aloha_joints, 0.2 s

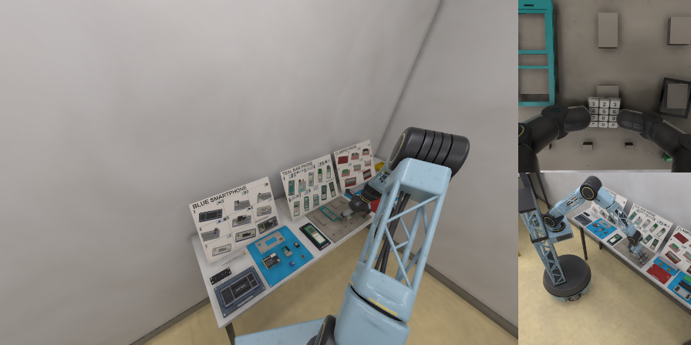R joints 45 44 3 97 20 34 12, 644 -452 838, 24 9 -97, 32 -95 0, 27, tips 0 -27 158, 30 120 160, 0 23 160, -30 120 161. Torso joints 465. Base. Camera 28 189 1635, 82 -13 -56, -16 -99 0
[0.782, 0.767, 0.054, 1.689, 0.346, 0.592, 0.217, 0.18, 0.000, -0.027, 0.158, 0.030, 0.120, 0.160, 0.000, 0.023, 0.160, -0.030, 0.120, 0.161, 0.465, 0.000, 0.000, 0.000]

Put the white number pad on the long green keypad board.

[0.781, 0.757, 0.053, 1.690, 0.345, 0.601, 0.220, 0.17, 0.000, -0.026, 0.158, 0.030, 0.120, 0.160, 0.000, 0.023, 0.160, -0.030, 0.122, 0.159, 0.465, 0.000, 0.000, 0.000]
